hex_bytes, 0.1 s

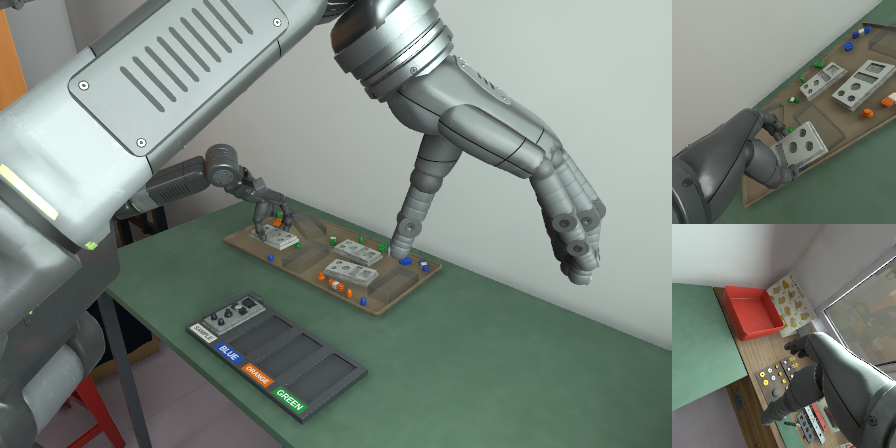R 99 188 332, 0 100 0, 99 0 -14, 96, tips 15 -12 123, 21 106 124, 4 106 125, -13 107 122, -28 104 102. L -168 577 1120, 1 100 0, -70 1 -72, 46, tips 15 -17 124, 23 -79 125, 6 -79 125, -10 -42 56, -22 -41 51. Base. Camera 661, -1 45 89, 100 3 0

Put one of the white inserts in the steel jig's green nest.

80080080080080080000080080080080080080080080080080080080080080080094387D8057F77FF943ABA800800800800800800800800800800800800800800800800800800
